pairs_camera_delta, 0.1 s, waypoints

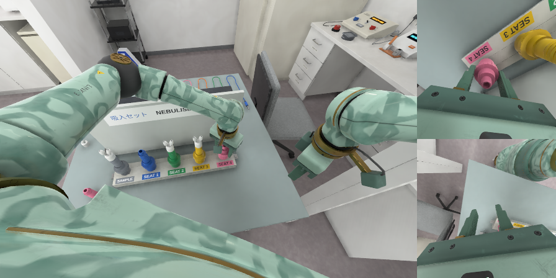R 240 81 415, 0 57 82, -77 53 -37, 40. L 62 45 629, 0 57 82, -80 -49 34, 49. Base. Head 20 55. Camera 617, 0 -57 -82

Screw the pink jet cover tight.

R: position x=-1 y=-1 z=+1 | L: position x=+0 y=+1 z=+1 rotation rx=+0.0 ry=+17.1 rz=+23.4 grip=-8 | base forward=+0 left=+0 turn_left=+0.0 | head pan=-0.3 tilt=+0.0
